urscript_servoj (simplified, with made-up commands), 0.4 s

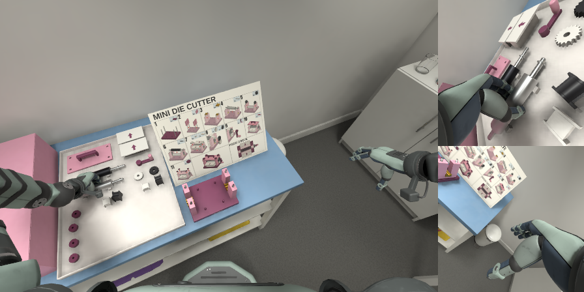R joints 139 105 58 119 72 1 -94, 389 -411 240, 2 -1 -100, 94 34 1, 81, tips 13 -10 103, 18 89 104, 4 90 105, -10 90 102. L joints 106 49 -6 94 -16 24 -39, 445 462 19, 0 1 -100, -97 -24 -1, 23, tips 13 -19 104, 18 -54 106, 3 -54 105, -11 -52 102. Torso joints 839. Base. Head 0 55. Camera 127 0 742, 58 0 -82, -1 -100 0
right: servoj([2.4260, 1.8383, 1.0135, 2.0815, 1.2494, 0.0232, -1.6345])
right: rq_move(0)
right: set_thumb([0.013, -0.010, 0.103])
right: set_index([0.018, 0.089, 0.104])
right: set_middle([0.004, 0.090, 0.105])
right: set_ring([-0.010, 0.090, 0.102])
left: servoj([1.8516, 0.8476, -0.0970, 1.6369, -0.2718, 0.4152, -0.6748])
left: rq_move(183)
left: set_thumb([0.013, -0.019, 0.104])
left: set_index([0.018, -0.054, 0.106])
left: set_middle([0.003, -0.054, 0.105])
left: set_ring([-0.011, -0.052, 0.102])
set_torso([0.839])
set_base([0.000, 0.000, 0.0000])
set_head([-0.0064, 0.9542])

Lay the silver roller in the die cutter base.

right: servoj([2.4257, 1.8407, 1.0145, 2.0808, 1.2502, 0.0228, -1.6371])
left: servoj([1.9774, 0.8444, -0.1550, 1.7296, -0.2338, 0.4248, -0.6760])
left: rq_move(229)
left: set_thumb([0.014, -0.036, 0.100])
left: set_index([0.017, -0.042, 0.102])
left: set_middle([0.003, -0.049, 0.103])
left: set_ring([-0.010, -0.048, 0.101])
set_base([0.000, 0.000, 0.0001])
